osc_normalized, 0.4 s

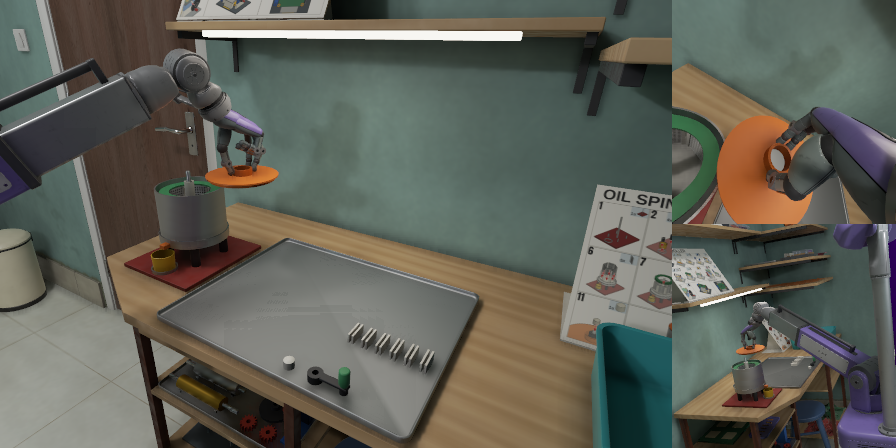R 727 -204 246, 1 -1 -100, 99 -13 1, 36, tips 16 20 122, 24 71 123, 6 72 123, -8 29 64, -17 31 56. Base. Camera 138 -869 484, 76 52 -39, 58 -81 3

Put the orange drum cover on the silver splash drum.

[-0.185, 0.486, 0.167, 0.007, -0.005, 0.118, 0.53, 0.000, 0.000, 0.000, 0.000, 0.000, 0.000, 0.000, 0.000, 0.000, 0.000, 0.000, 0.000, 0.000, 0.000, 0.000, 0.000, 0.000, 0.000]
